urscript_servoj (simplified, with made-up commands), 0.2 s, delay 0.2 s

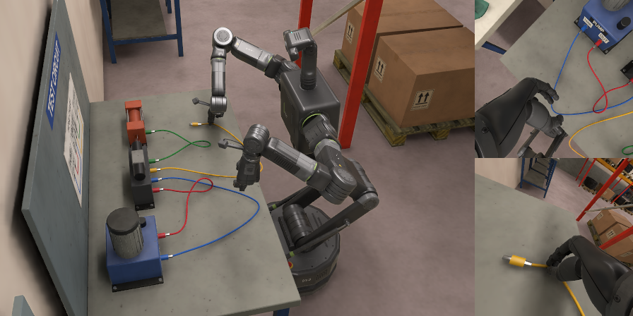R joints 119 34 -133 122 -92 95 12, 380 -274 867, 19 -9 -98, -31 -95 3, 0, tips 15 37 126, 23 51 125, 7 53 125, -10 43 56, -22 42 51. L joints 141 77 -105 105 -70 105 -65, 386 357 1112, 4 -69 -72, -19 -72 67, 32, tips 15 -23 124, 24 -70 126, 6 -70 125, -10 -41 66, -21 -39 59. Torso joints 245. Base. Camera 654 1506 2264, -17 -72 -67, -98 21 1
right: servoj([2.0736, 0.6014, -2.3245, 2.1280, -1.6072, 1.6618, 0.2079])
right: rq_move(255)
right: set_thumb([0.015, 0.037, 0.126])
right: set_index([0.023, 0.051, 0.125])
right: set_middle([0.007, 0.053, 0.125])
right: set_ring([-0.010, 0.043, 0.056])
right: set_little([-0.022, 0.042, 0.051])
left: servoj([2.4562, 1.3419, -1.8359, 1.8284, -1.2224, 1.8372, -1.1426])
left: rq_move(171)
left: set_thumb([0.015, -0.023, 0.124])
left: set_index([0.024, -0.070, 0.126])
left: set_middle([0.006, -0.070, 0.125])
left: set_ring([-0.010, -0.041, 0.066])
left: set_little([-0.021, -0.039, 0.059])
set_torso([0.245])
set_base([0.000, 0.000, 0.0000])

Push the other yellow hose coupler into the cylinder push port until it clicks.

right: servoj([2.0721, 0.5994, -2.3252, 2.1285, -1.6089, 1.6614, 0.2110])
right: rq_move(235)
right: set_thumb([0.015, 0.031, 0.124])
right: set_index([0.024, 0.062, 0.126])
right: set_middle([0.007, 0.065, 0.125])
right: set_ring([-0.010, 0.040, 0.062])
right: set_little([-0.021, 0.040, 0.056])
left: rq_move(170)
left: set_middle([0.007, -0.070, 0.125])
left: set_ring([-0.010, -0.041, 0.065])
left: set_little([-0.021, -0.039, 0.060])
set_base([0.000, 0.000, -0.0001])
